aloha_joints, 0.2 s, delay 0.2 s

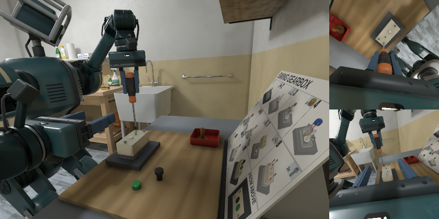R joints 68 87 -78 104 1 63 -100, 410 -263 1052, 17 99 0, 99 -17 0, 76. L joints 138 -1 -119 79 144 -77 171, 418 -57 1082, 1 -3 -100, -94 -33 0, 29. Torso joints 336. Base. Camera 641 -580 1159, -20 94 -26, 98 20 -6
[2.406, -0.024, -2.084, 1.386, 2.521, -1.340, 2.979, 0.26, 1.185, 1.510, -1.356, 1.811, 0.016, 1.102, -1.747, 0.69, 0.336, 0.000, 0.000, 0.000]

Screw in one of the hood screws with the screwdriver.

[2.399, -0.025, -2.088, 1.391, 2.518, -1.332, 2.980, 0.01, 1.185, 1.508, -1.356, 1.809, 0.016, 1.103, -1.745, 0.69, 0.336, 0.000, 0.000, 0.000]
